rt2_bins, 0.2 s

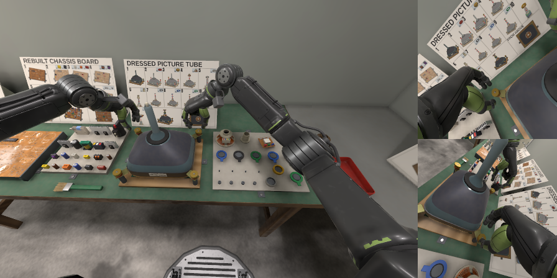R 548 64 118, 0 0 -100, 13 99 0, 35, tips 14 22 124, 23 72 125, 6 72 125, -10 40 66, -21 39 59. L 553 318 118, 0 0 -100, -99 15 0, 34, tips 15 -22 124, 24 -71 126, 6 -72 126, -10 -40 66, -22 -39 59. Base. Head 2 47. Camera 102 5 523, 68 2 -73, 3 -100 0

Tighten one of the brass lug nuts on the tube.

0 140 128 114 128 128 135 174 129 133 128 128 127 128 128 125 128 128 128 128 128 128 128 137 128 115 129 128 136 169 128 127 128 128 128 128 128 129 128 128 128 128 128 128 128 128 128 128 128 128
